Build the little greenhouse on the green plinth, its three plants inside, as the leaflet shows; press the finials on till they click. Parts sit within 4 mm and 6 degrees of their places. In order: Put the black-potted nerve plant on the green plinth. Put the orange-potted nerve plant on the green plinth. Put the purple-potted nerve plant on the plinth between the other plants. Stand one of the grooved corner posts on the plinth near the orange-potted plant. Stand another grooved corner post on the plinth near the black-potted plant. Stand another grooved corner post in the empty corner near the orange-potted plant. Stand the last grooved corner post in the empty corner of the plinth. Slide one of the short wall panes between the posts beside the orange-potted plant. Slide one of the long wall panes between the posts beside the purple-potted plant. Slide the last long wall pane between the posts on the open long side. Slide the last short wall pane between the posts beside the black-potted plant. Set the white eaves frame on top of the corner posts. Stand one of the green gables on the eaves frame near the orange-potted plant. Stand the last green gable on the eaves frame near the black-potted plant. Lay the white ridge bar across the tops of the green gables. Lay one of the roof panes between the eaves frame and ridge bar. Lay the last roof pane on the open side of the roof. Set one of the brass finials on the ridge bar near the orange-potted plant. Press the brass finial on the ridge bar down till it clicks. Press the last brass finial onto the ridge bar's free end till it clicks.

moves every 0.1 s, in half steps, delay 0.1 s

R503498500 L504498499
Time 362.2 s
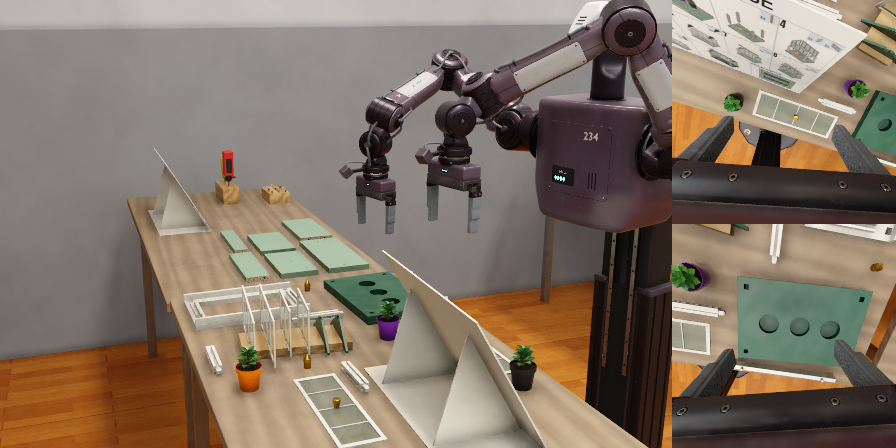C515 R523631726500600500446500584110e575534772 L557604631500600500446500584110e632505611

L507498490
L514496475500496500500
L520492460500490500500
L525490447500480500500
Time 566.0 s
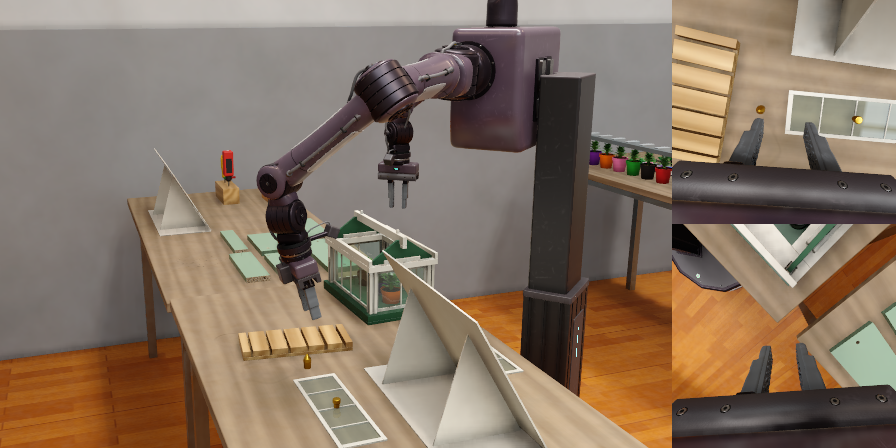C515 R544634796500600500405500531026e600528827 L485650622523597509533501406044e521532596

R503500500 L520548406501502494500
L519546409501502494500e476514518
Re494498499 L522544412501500494500
L522540419502500496500
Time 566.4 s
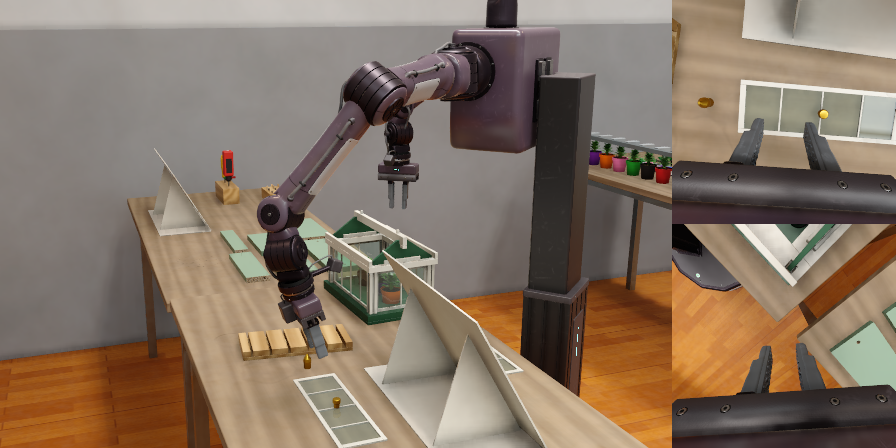C515 R544634796500600500405500531026e600528828 L489662601528596509533500406044e516533600

L523534433e484526519
L522532452e499536506
L523534468
L520530483
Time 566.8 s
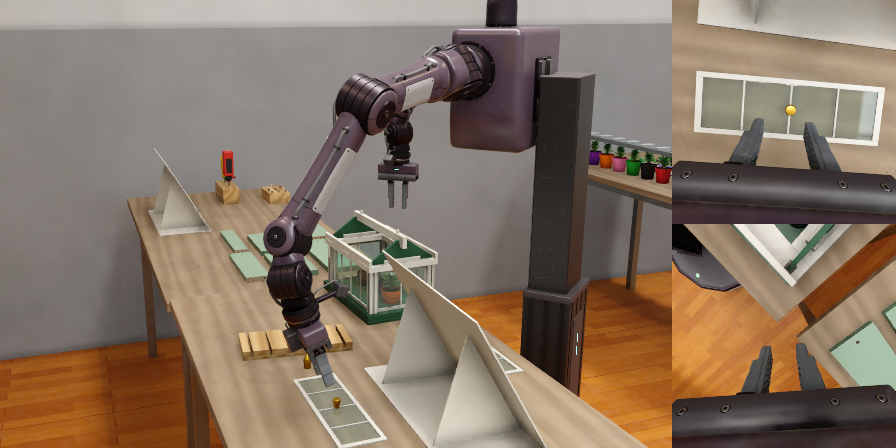C515 R544634796500600500405500531026e599527827 L492670589529595511533500405044e513538603

L510514497
L504502502
hold
hold
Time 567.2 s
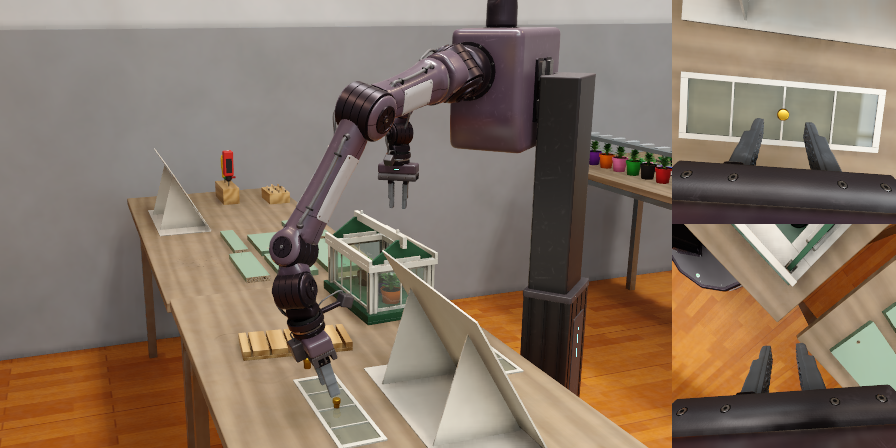C515 R544634796500600500405500531026e599527827 L494673588529595510533500406044e512541604

hold
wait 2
L504498502
hold
hold
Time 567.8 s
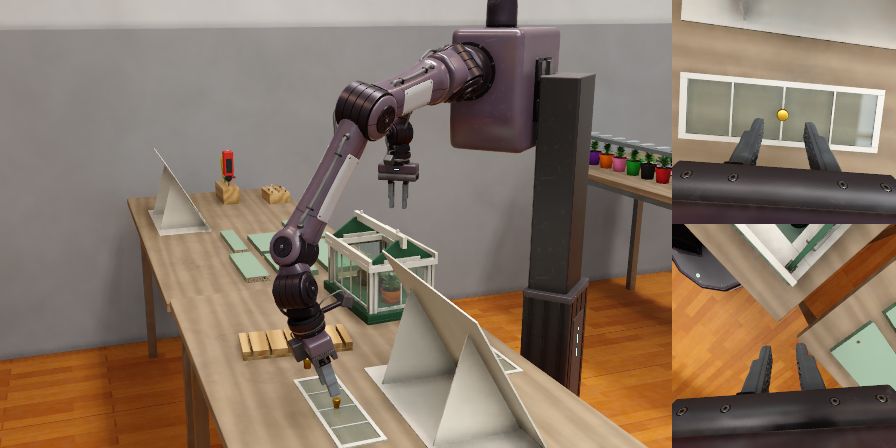C515 R544634796500600500405500531026e599527827 L494673588529595510533500406044e512541604

hold
L508510504
L516524508
L516530508
L512528506
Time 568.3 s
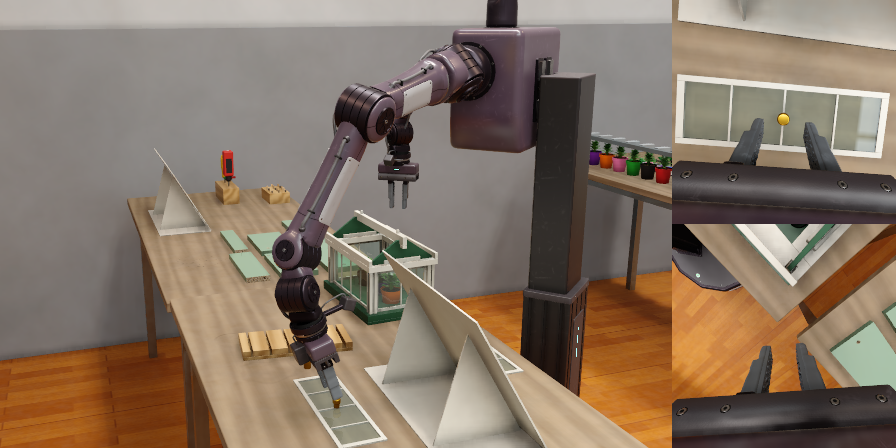C515 R544634796500600500405500531026e599527827 L496676589529595510533500406044e512544605

L510524503
L510520503
hold
L504502502
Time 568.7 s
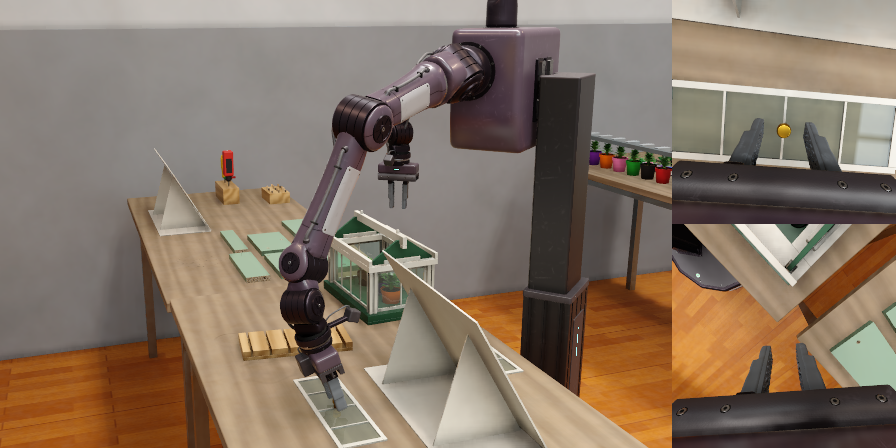C515 R544634796500600500405500531026e599527827 L497681589529595510533500406044e511548607

L503498500
L503498500500500500460
L503498500500500500460
L503498500500500500460
hold
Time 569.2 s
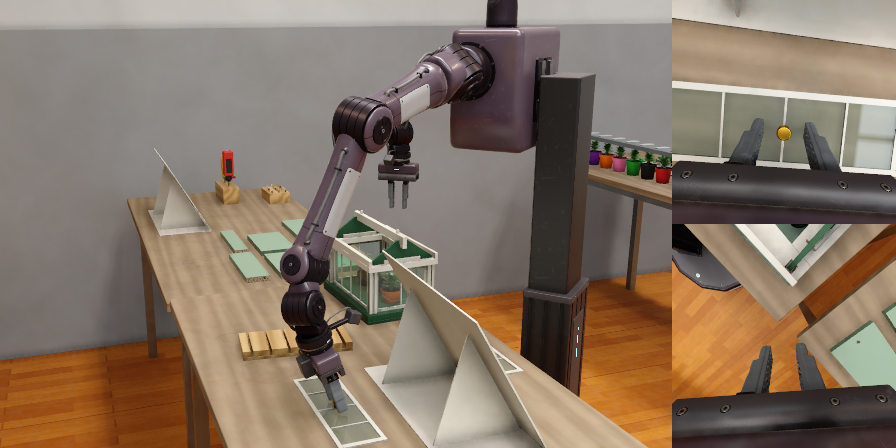C515 R544634796500600500405500531026e599527827 L498682590529595510533500406043e511548607

L503498500500500500464
hold
hold
hold
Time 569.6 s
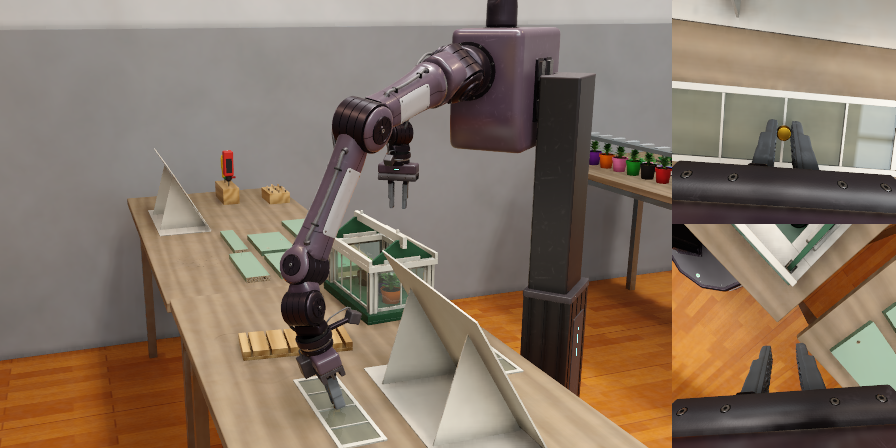C515 R544634796500600500405500531026e599527827 L498682589529595510533500406014e511548607

L503496500
L501486502
L500470500
L500452500
L502436503
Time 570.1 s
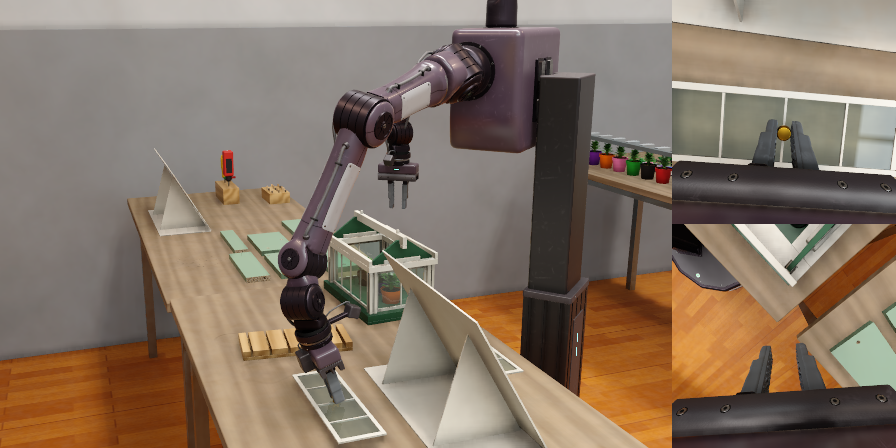C515 R544634796500600500405500531026e599527827 L497676589529595510533500406014e512543604

L501418512
L499404518500500500500
L499400528
L501402539
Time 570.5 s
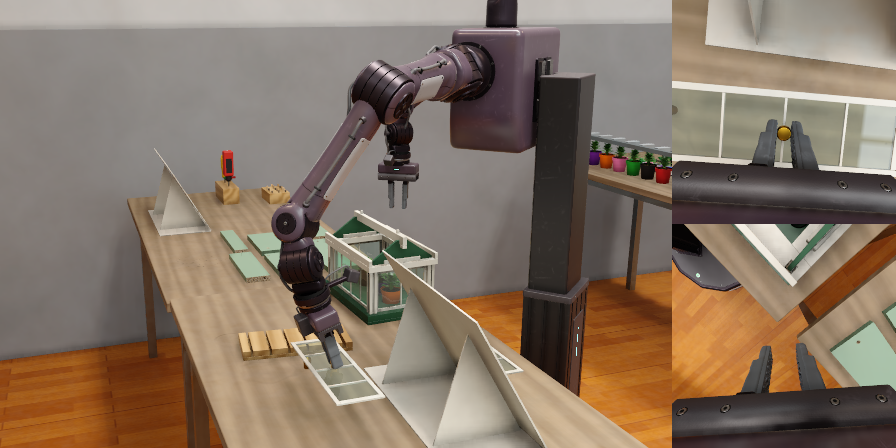C515 R544634796500600500405500531026e599527827 L497659592528595510533500406014e520532597

L501404549
L502408556
L504414566
L507420574
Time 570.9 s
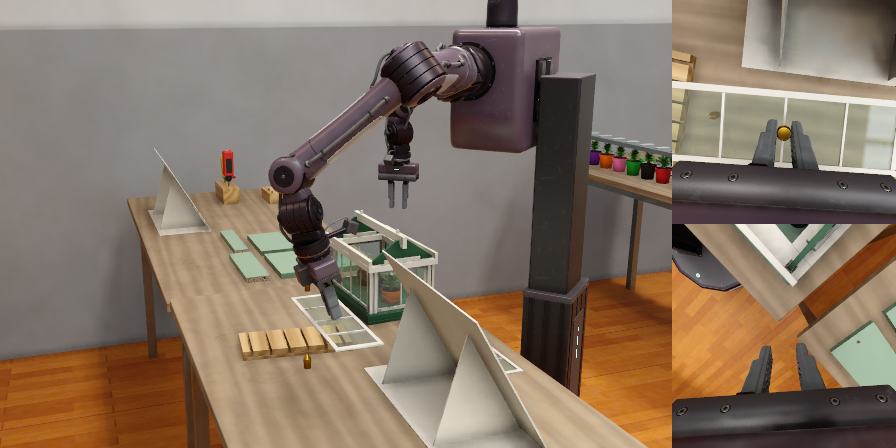C515 R544634796500600500405500531026e599527827 L497636606529595510533500405014e534523590

L511428579
L512434583e504482499
L513442588e492476506
L518450591e484478509
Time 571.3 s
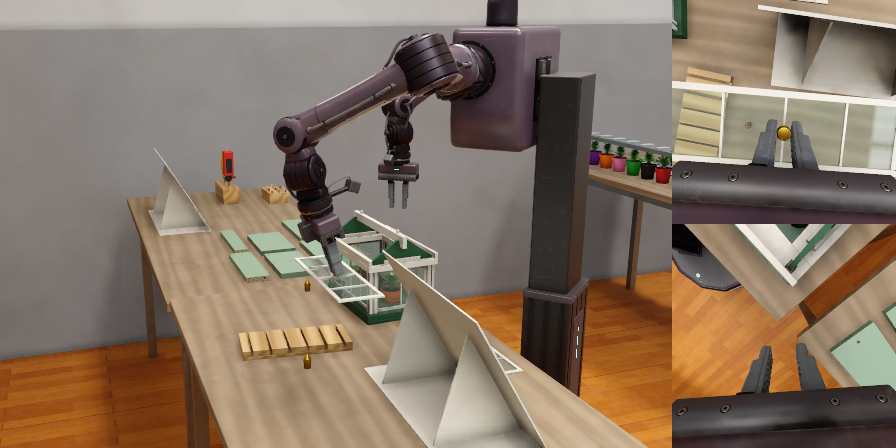C515 R544634796500600500405500531026e599527827 L499621624528595510533500406014e537518589

L521456596e478484511
L519460600e468488514
L522472601e461508514
L523480602
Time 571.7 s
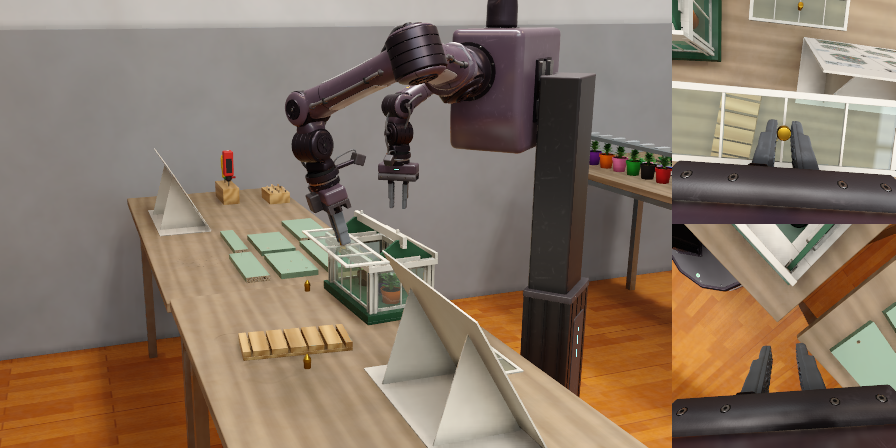C515 R544634796500600500405500531026e599527827 L502614643529595509533500405014e533516591

L523490602
L522498598
L521508586
L520516575
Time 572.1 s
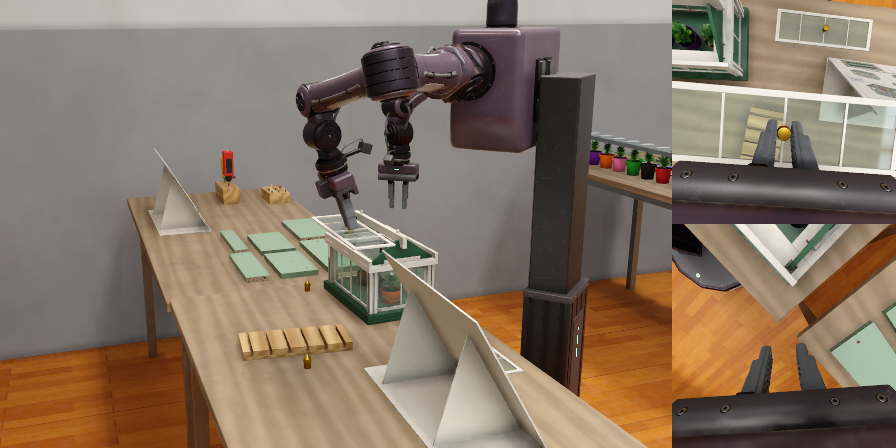C515 R544634796500600500405500531026e599527827 L507613667529595510533500405014e520527597

L516520558
L512522540
L509518523
L506512511
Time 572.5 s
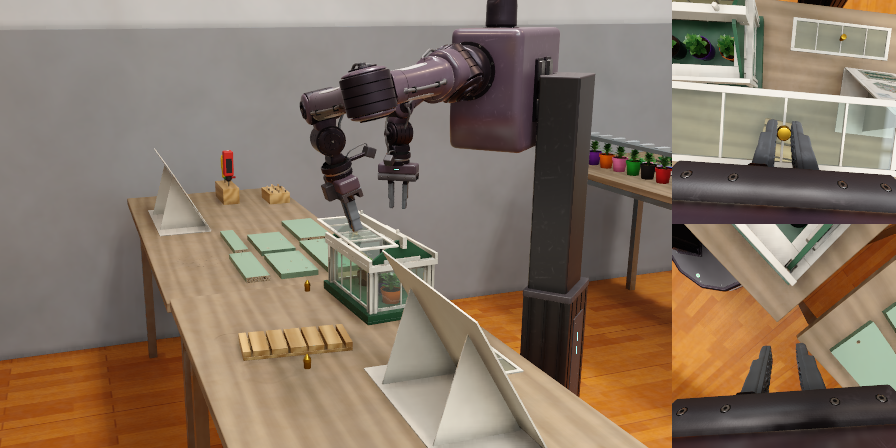C515 R544634796500600500405500531026e599527827 L510617677529595510533500405014e513533602

hold
L503500500
hold
hold
B499496500
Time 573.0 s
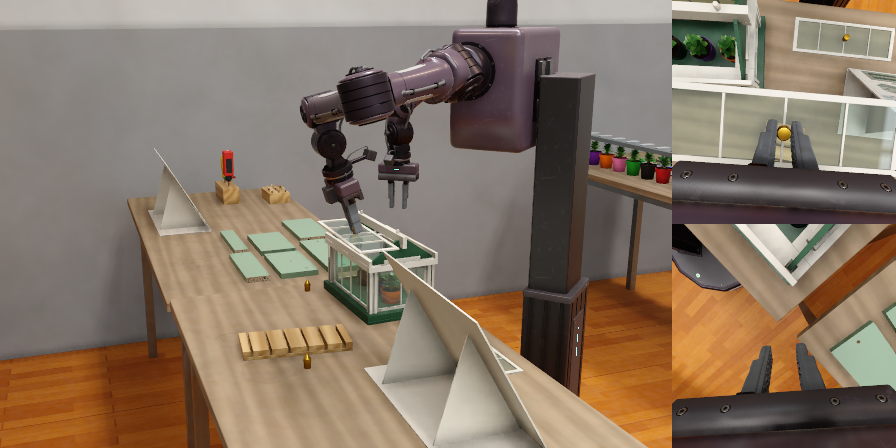C515 R544634796500600500405500531026e599527827 L510619677529595510533500406014e512535603

B496486500
B492472501
B488459501
B486450501
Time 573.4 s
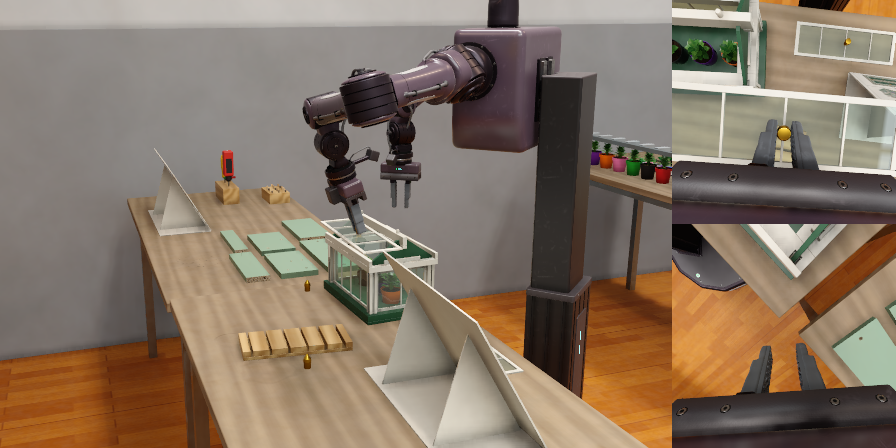C515 R547634799501600501405500531026e604527832 L513619680530595511533500406014e517535607

B485448501
B486452502
B489461502
B493474501
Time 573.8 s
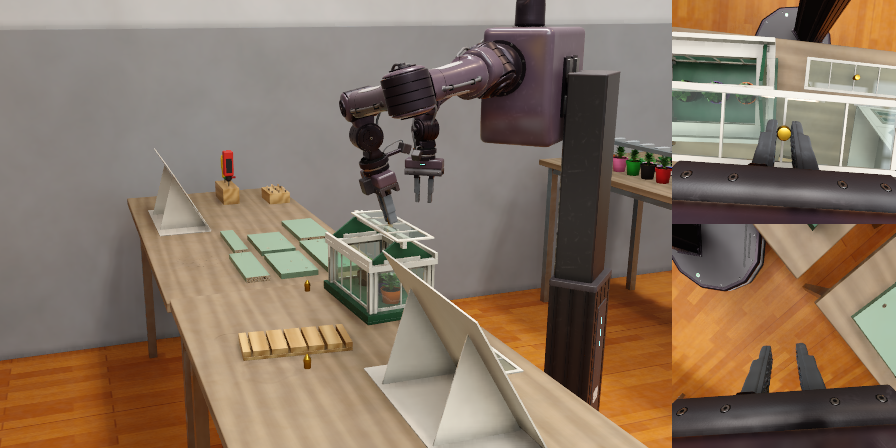C515 R567634817500600500405500531026e621527847 L533618698528595510533500406014e535535622

B497489500
hold
hold
hold
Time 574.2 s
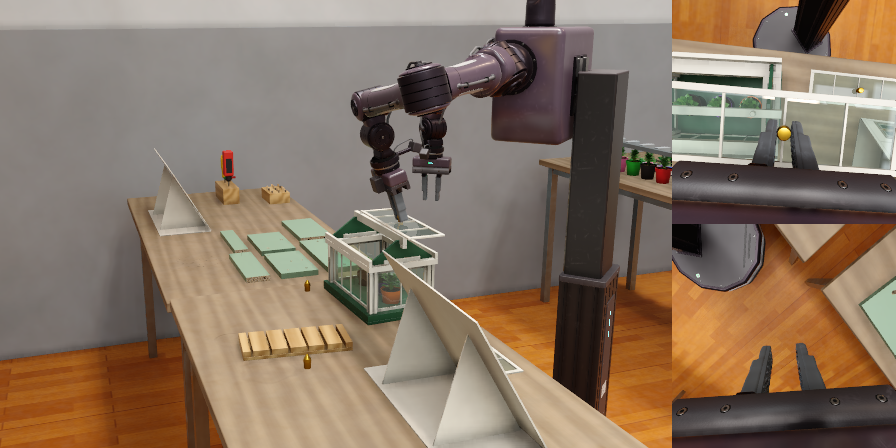C515 R571634820500600500405500531026e625527852 L537619702529595510533500406014e541535627

hold
hold
hold
hold
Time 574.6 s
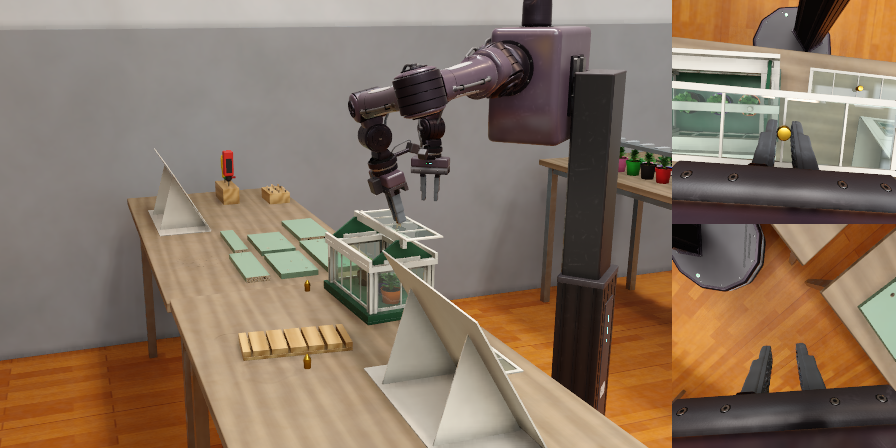C515 R570634820500600500405500531026e626527852 L537619701529595510533500406014e540535627

hold
hold
L515498507
L533496518
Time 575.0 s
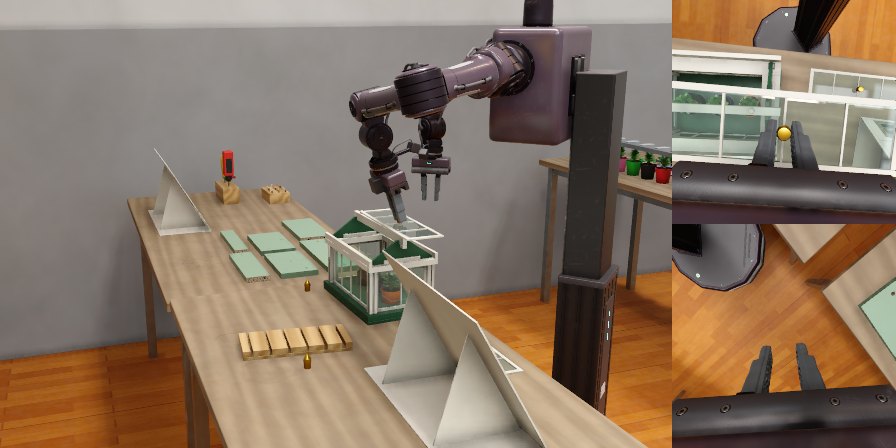C515 R570634820500600500405500531026e626527852 L537619701529595510533500406014e540535627

L546496536
L551500552500500503500
L539506563495500514500e453548557
L523510568491498524500e434540586
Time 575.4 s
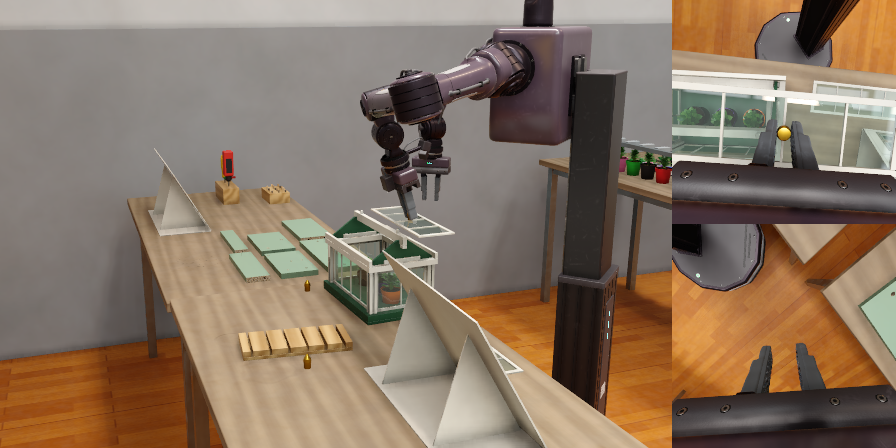C515 R571634820500600500405500531026e626527852 L546619709528595510533500406014e537540631

L507510570490498530500e422512610
L497510567488498531500e421486628
L486512562488498531500e433466644
L481512561488498531500e447454651
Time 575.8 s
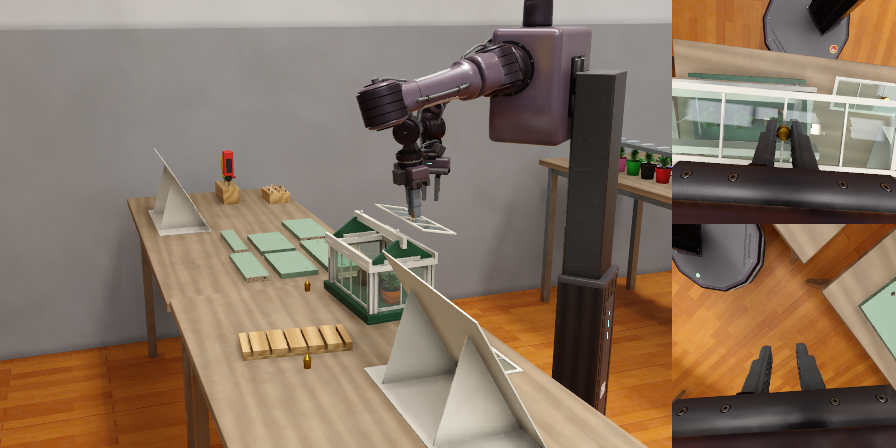C515 R570634820500600500405500531026e626527852 L547622725504600501535500406014e517541662

L477512557488498531500e466454649
L477512549490498530500e486456639
L478512544492498526500e501466619
L480512537493498520500e510476597
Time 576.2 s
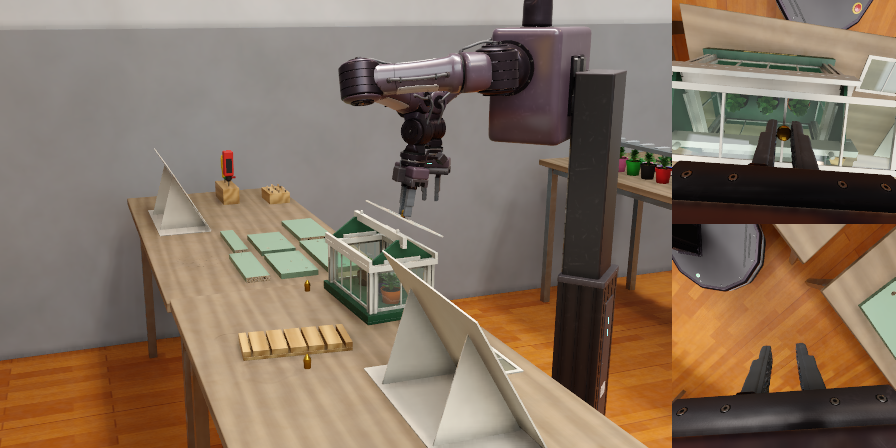C515 R571634820500600500405500531026e626527852 L542625737484598494536500407014e513533686

L488518524494500512500e508482568
L495522514499500506500e510486540
L499520506501500502500e504492522
L500516500e502494513
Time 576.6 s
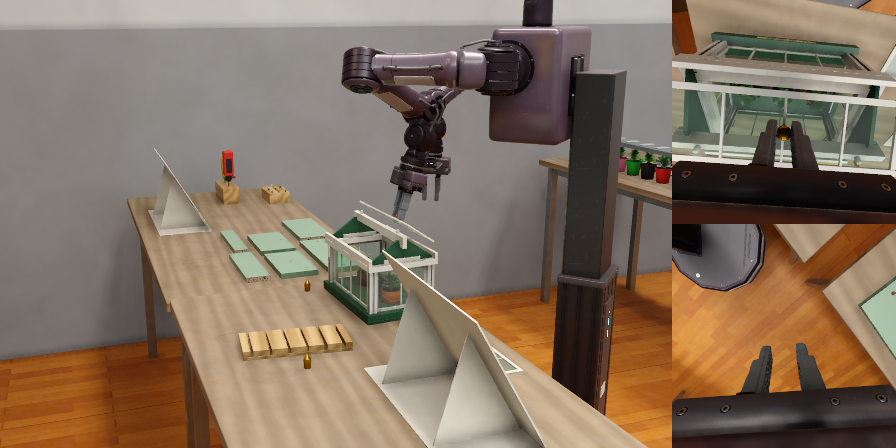C515 R571634820500600500405500531026e626527852 L539629743473596489537500407014e515529702

L500510497e500498507
L502502496
hold
hold
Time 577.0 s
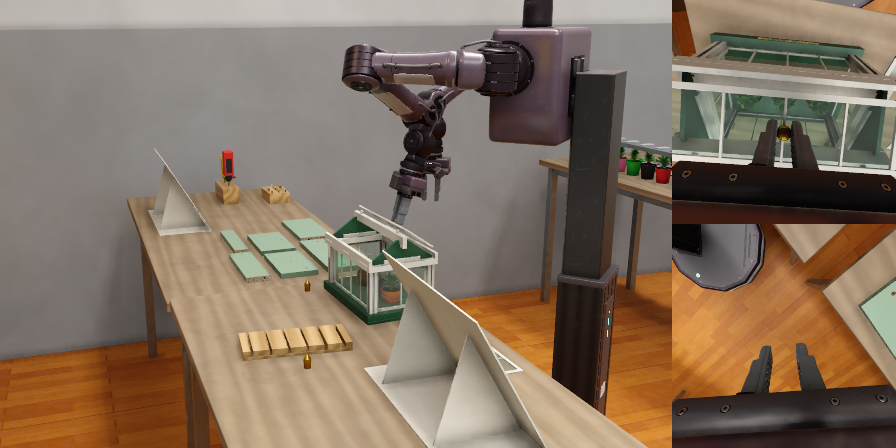C515 R571634820500600500405500531026e626527852 L539632743473596489537500407014e516528704

L502502499e502494509
L504506499e503492515
L504508499e503494515
L502510499e503496510
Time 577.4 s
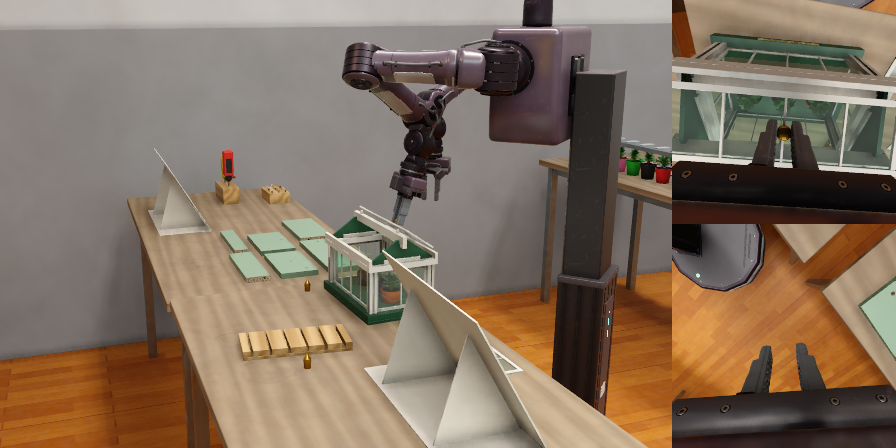C515 R571634820500600500405500531026e626527852 L539633743473596489537500407014e516527705

L502510499e502500506
L502508496
L502508496
L500508497
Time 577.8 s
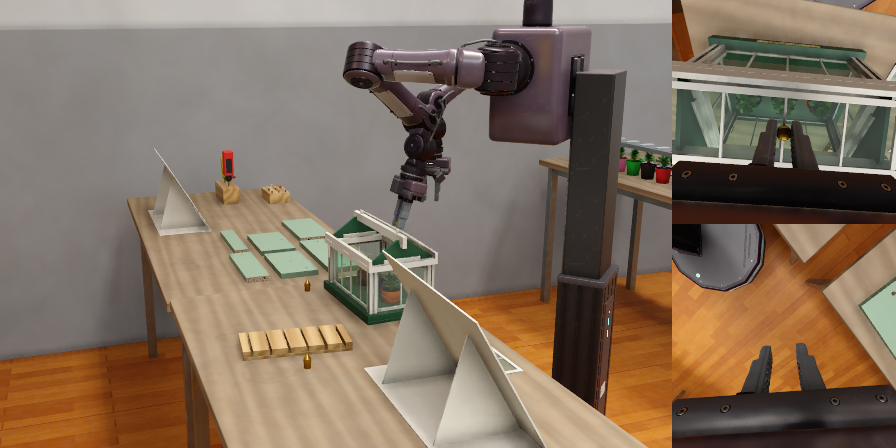C515 R571634820500600500405500531026e626527852 L539635744473596490537500407014e517527707

L502508499
L503508498
L503504498
hold
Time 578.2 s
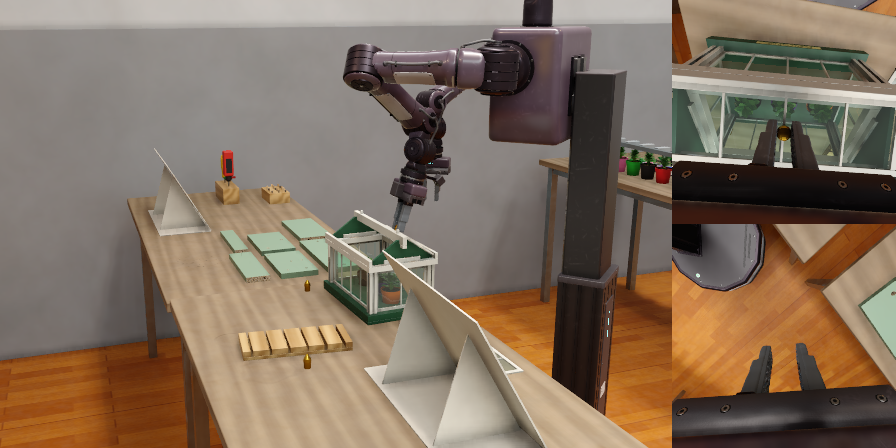C515 R571634820500600500405500531026e626527852 L539637744473596490537500407014e517528708

hold
hold
hold
L500500497
L499500496
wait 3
L500500497500500500516
hold
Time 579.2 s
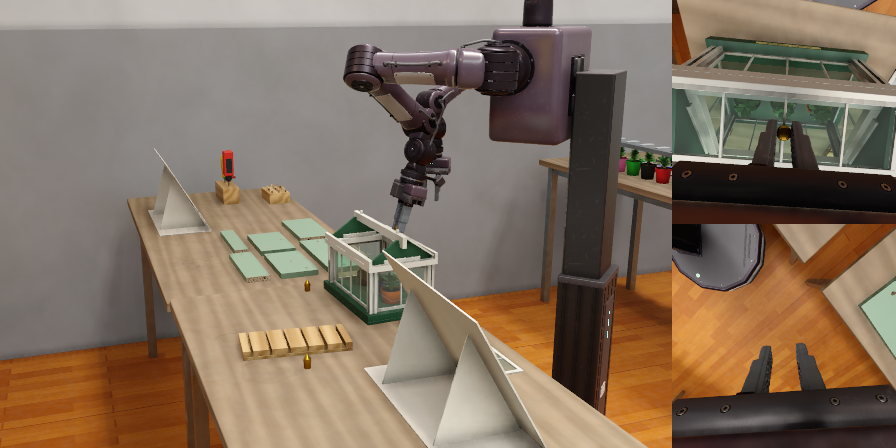C515 R571634820500600500405500531026e626527852 L539637744473596490537500407014e517528707

hold
hold
hold
hold
L506490498
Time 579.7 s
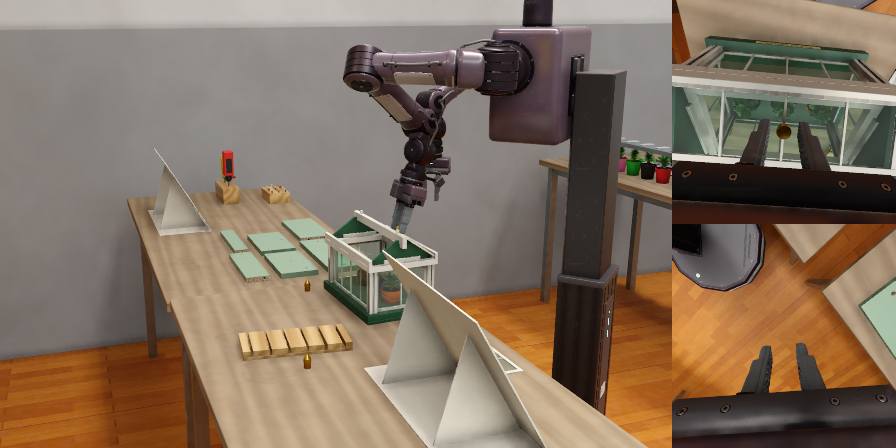C515 R571634820500600500405500531026e626527852 L539638743474596489537500407030e517529707

L509476498
L512462499e504468509
L516448495501498502500e511440519
L524446475500490500504e512434509
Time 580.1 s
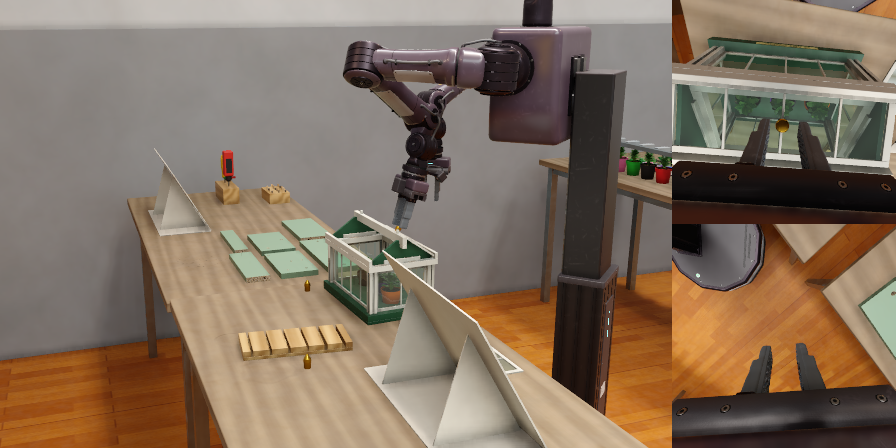C515 R571634820500600500405500531026e626527852 L540633744473596490537500407030e517525708

L528454447500480500500e509438496
L529468429500472500509e504458482
L529486421500466500500
L528500420500464500514
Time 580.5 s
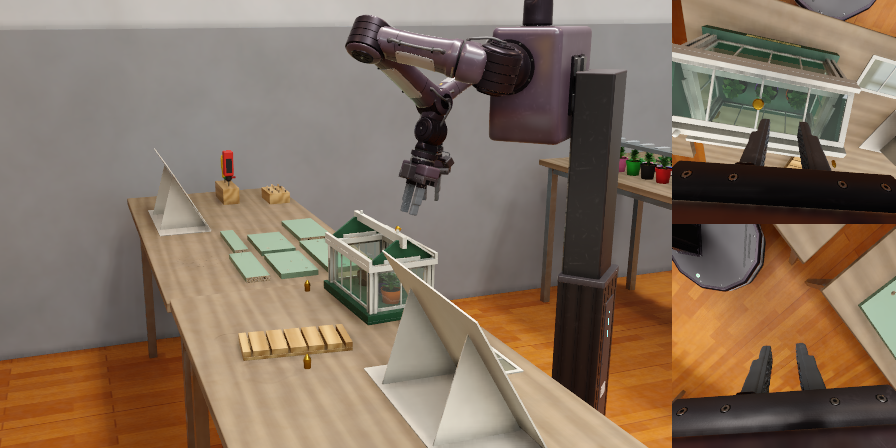C515 R571635820500600500405500531026e626527852 L547623732475596485552501415037e518512706

L526510421497464500500
L527518423497464500500
L529524424500464500500
L528526427500466500500
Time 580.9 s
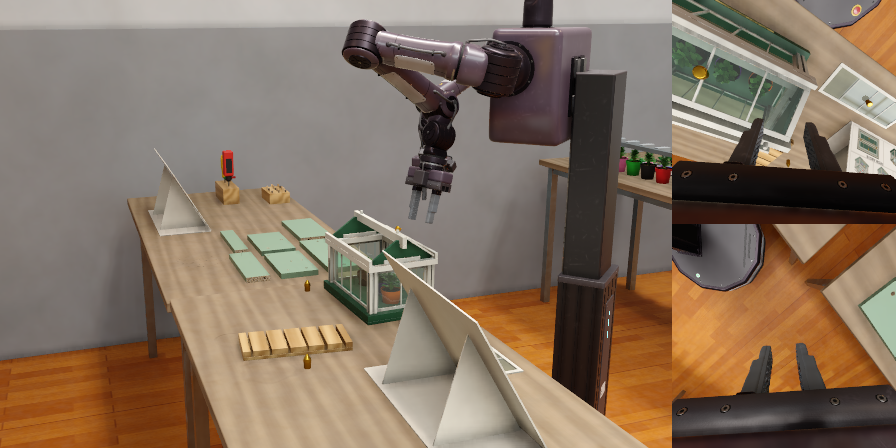C515 R571634820500600500405500531026e626527852 L553626715480596478574500433044e515517699

L528530427500466500500e491530467
L527534428500464500500
L526536431498464501500
L527538433498464501500e493556433
